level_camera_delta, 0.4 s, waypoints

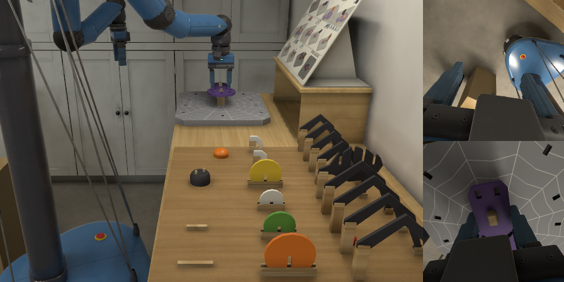R 36 398 1497, 0 100 0, 100 0 2, 51. L -381 344 1713, 0 100 1, 39 1 -92, 94. Base. Camera 470, 0 38 92, 100 -1 0

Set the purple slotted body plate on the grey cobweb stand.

R500500500500500500515 L500500500 B500500500
